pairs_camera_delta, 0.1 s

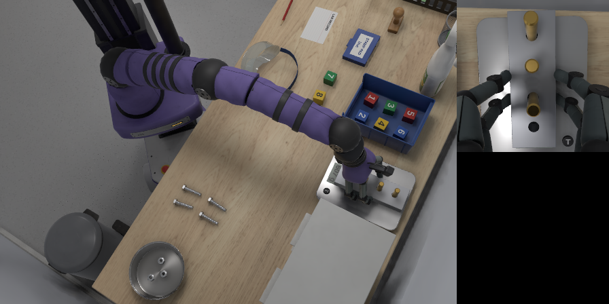R 362 85 1190, 45 49 75, -46 85 -27, 53, tips 18 -34 146, 18 35 146, -18 35 146, -18 -35 146. Camera 1213, -16 -38 -91

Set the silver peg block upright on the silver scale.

position x=+1 y=+1 z=+2 rotation rx=+0.1 ry=+0.0 rz=+0.0 grip=-1 thumb thumb_x=+0 thumb_y=-1 thumb_z=+0 index index_x=+0 index_y=+1 index_z=+0 middle middle_x=+0 middle_y=+1 middle_z=+0 ring ring_x=+0 ring_y=-1 ring_z=+0
